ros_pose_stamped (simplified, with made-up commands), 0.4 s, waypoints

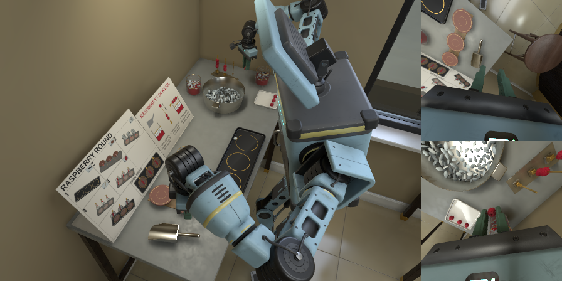R 178 -635 1009, -1 0 -100, 46 -89 0, 18. L 415 332 1183, 0 0 -100, -1 100 0, 27. Base. Camera 353 790 1970, 0 -68 -74, -100 -2 1
right_pose: {position: {x: 0.1783, y: -0.6351, z: 1.0089}, orientation: {x: 0.971, y: 0.237, z: -0.004, w: 0.001}}
right_gripper: {position: 0.0178}
left_pose: {position: {x: 0.4151, y: 0.3319, z: 1.1827}, orientation: {x: -0.004, y: 1.000, z: -0.002, w: 0.001}}
left_gripper: {position: 0.0273}
base: {forward: 0.0000, left: 0.0000, turn_left: 0.000}

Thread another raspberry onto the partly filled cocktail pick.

right_pose: {position: {x: 0.2427, y: -0.7017, z: 1.0398}, orientation: {x: 0.946, y: 0.324, z: 0.001, w: 0.001}}
right_gripper: {position: 0.0159}
left_pose: {position: {x: 0.4152, y: 0.3320, z: 1.1826}, orientation: {x: -0.004, y: 1.000, z: -0.002, w: 0.001}}
base: {forward: 0.0000, left: 0.0001, turn_left: 0.000}
